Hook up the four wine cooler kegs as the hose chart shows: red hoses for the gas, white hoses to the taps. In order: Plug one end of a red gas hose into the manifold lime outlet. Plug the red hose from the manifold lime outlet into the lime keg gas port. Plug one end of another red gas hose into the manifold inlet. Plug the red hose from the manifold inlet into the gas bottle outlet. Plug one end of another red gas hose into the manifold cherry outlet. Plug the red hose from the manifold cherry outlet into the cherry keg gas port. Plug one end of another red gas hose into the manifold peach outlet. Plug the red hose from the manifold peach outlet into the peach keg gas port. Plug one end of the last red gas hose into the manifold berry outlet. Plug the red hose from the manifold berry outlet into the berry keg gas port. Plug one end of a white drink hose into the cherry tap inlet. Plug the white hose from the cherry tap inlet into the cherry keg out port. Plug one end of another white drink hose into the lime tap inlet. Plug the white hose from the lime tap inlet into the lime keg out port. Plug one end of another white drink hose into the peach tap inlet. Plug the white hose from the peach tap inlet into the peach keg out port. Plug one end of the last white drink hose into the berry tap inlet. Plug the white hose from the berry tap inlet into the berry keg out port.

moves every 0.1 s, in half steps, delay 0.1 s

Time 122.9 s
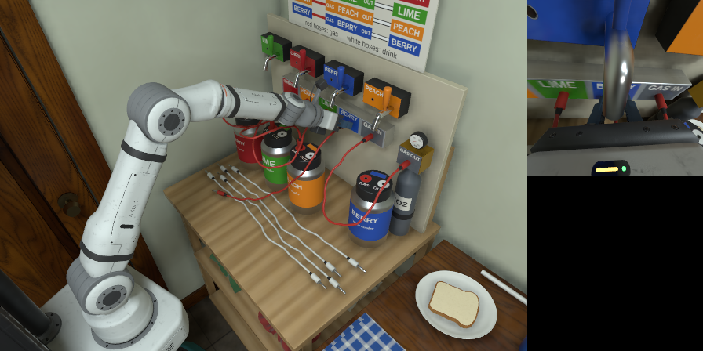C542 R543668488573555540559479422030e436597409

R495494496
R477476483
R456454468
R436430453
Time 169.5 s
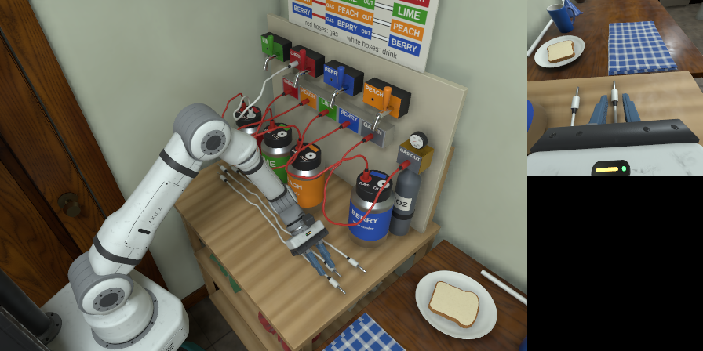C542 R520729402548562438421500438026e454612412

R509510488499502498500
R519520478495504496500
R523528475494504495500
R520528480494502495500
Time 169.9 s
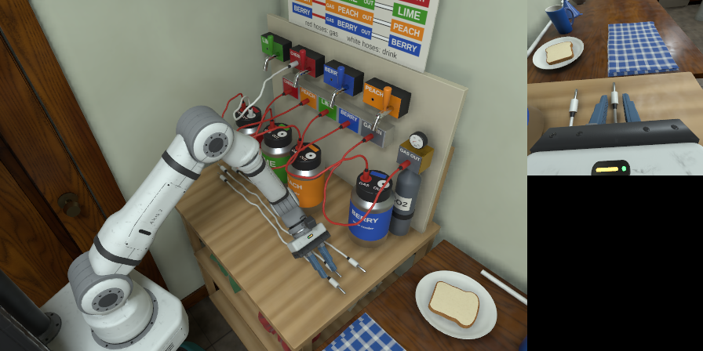C542 R522731400548560436421500439026e456615412

R510528487
R505528494
R502518499
hold
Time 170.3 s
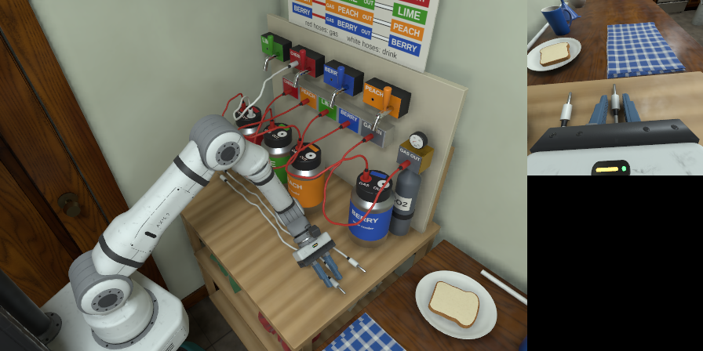C542 R525737397549557434420499440026e461621413

hold
R500500500500500500474
hold
hold
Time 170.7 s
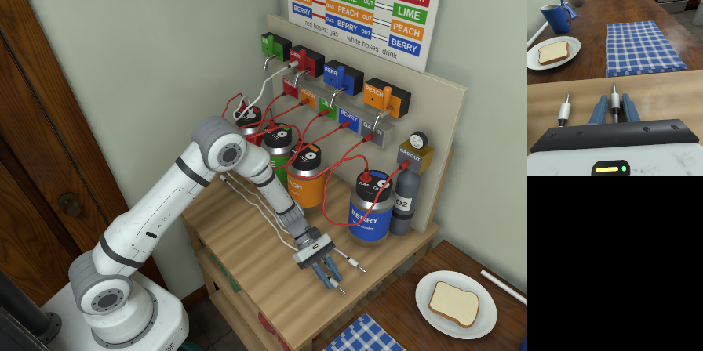C542 R525738397549557434420500440026e461621413

hold
hold
hold
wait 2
R483476488
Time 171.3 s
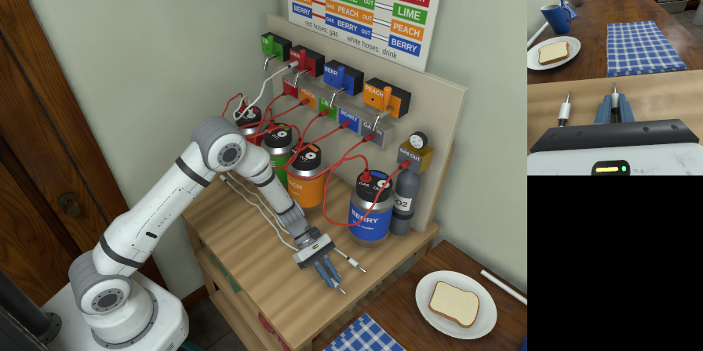C542 R525738397549557434420500440014e461621413

R465450474
R448426462497506500500
R439414453490512500500
R429402453486518501500
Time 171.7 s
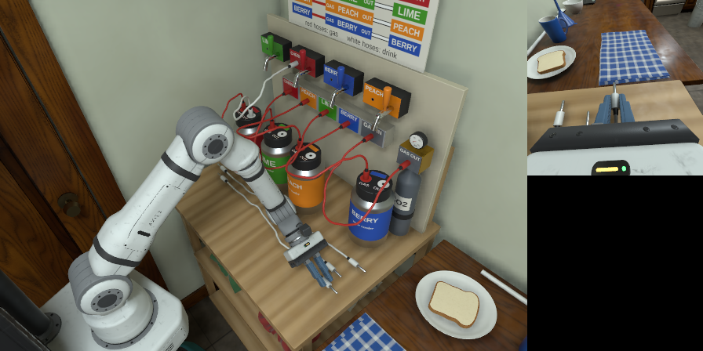C542 R515724390547556431418498443014e453609408

R423392458483522501500
R421384475484520499500
R420382493487518500500
R419382509492516499500
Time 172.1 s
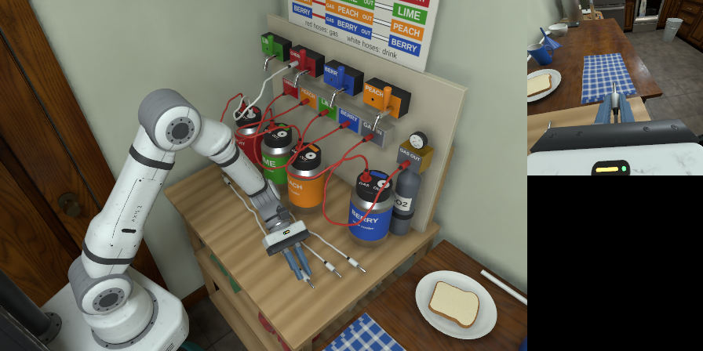C542 R501704384539549422412494453014e442598404

R421384518494516499500
R421384522499516498500
R425384527503516498500
R430384533509514498500
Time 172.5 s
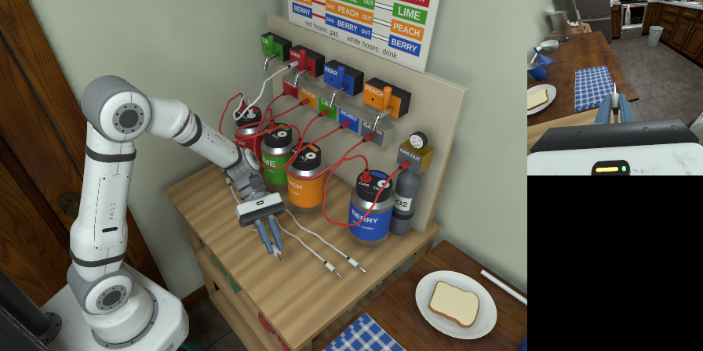C542 R485680388531547417408494462014e423585397

R441384545513512497500
R465386559519506498500
R490392576523496497500
R524404590522476499500
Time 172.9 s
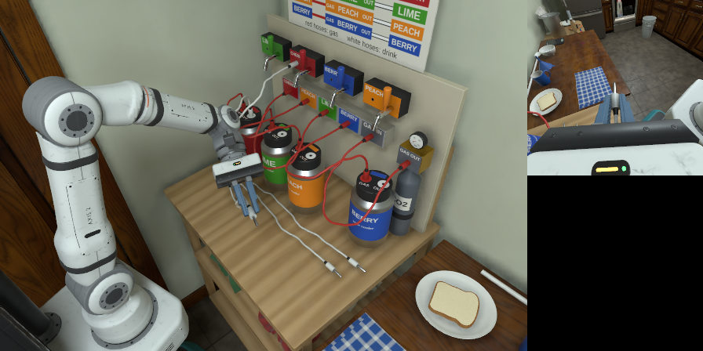C542 R475654400528557423406501466014e404578384

R552414601516460498500
R574430607509454498500
R587442607503454498500
R589448610499454498500
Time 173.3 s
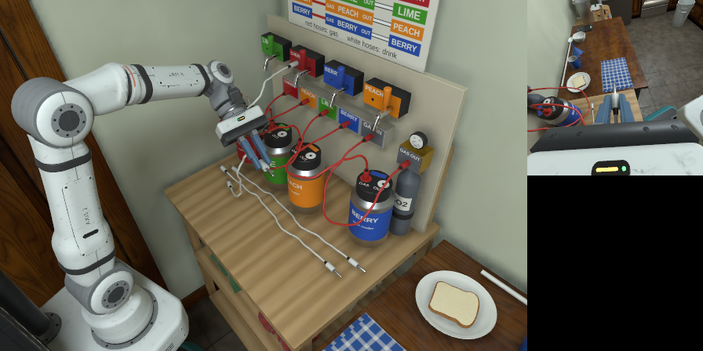C542 R485640419546563437417504444014e403577385

R585450614495454496500
R571454622490450497500
R555460632490448497500
R530470641498448497500
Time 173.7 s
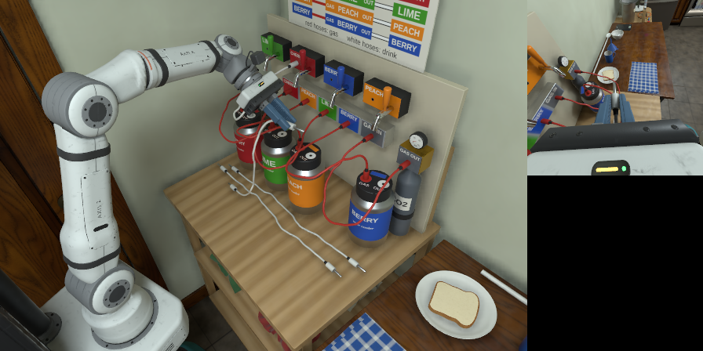C542 R501630443565560453440501420014e409581394

R504478648504448499500
R477488648510446503500
R456496644509446506500
R440500639508446504500
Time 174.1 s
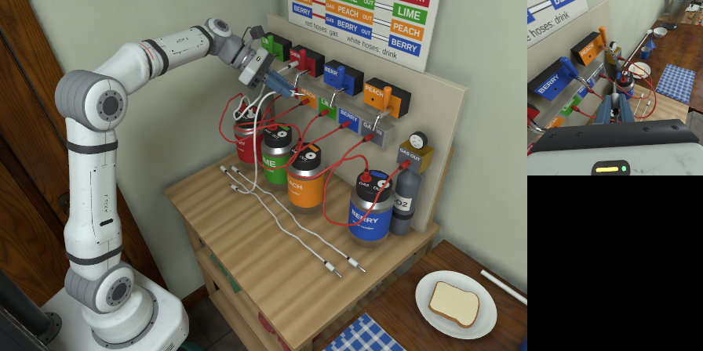C542 R499626476577562485478504403014e409584404

R433504637507446502500
R429508637507446502500
R428508636507446502500
R426506634506448501500
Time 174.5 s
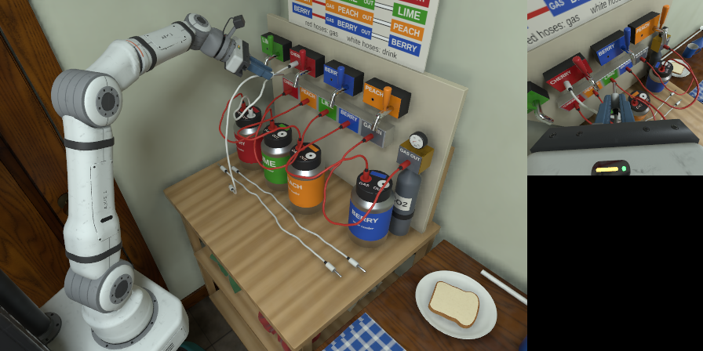C542 R485627504576563517515508401014e406585408

R425504633507450500500
R425506633509452498500
R428506633509454496500
R438514636509460496500
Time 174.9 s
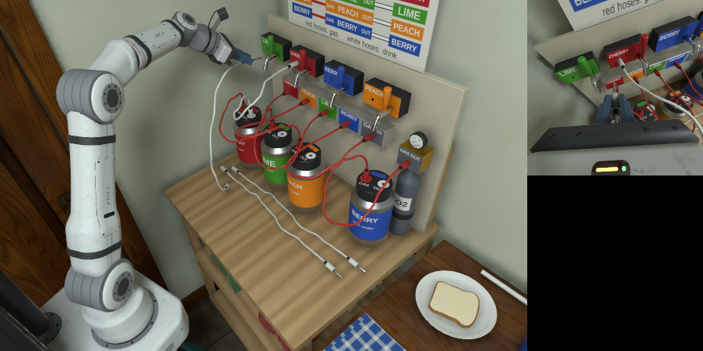C542 R470628530567560544547512412014e404589416

R458524633508468497500
R502542612
R546554586503492498500
R560548559502498499500
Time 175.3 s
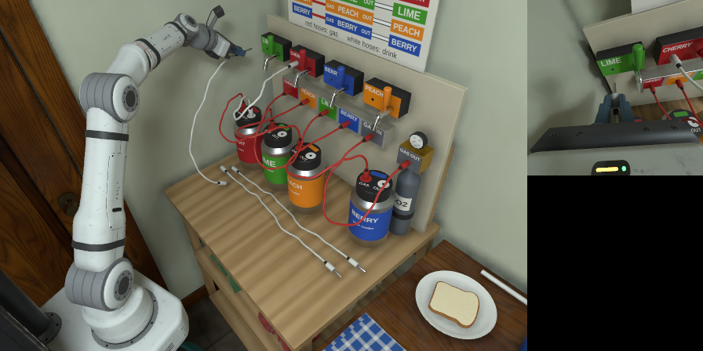C542 R467634552561558554558514420014e406597428

R553532540
R529512521
R510504507
hold
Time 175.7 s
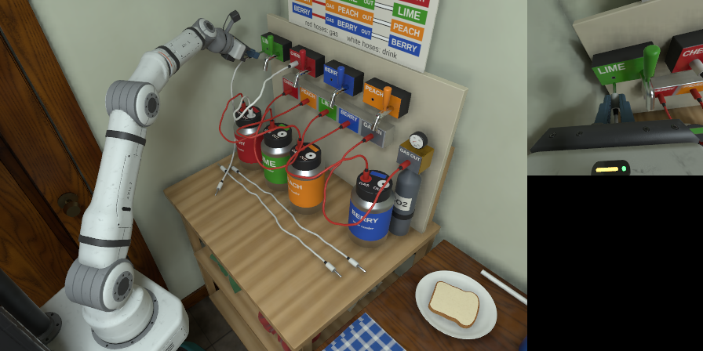C542 R476640559561557555559514420014e412608438

R500500500
hold
hold
hold
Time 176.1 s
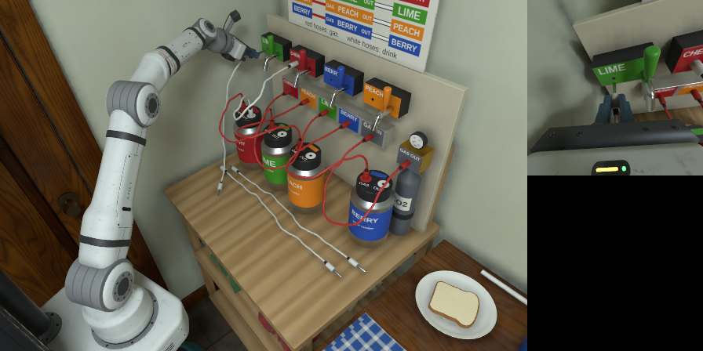C542 R476640559561557555559514420014e412608438

hold
hold
hold
R501498502502500499500
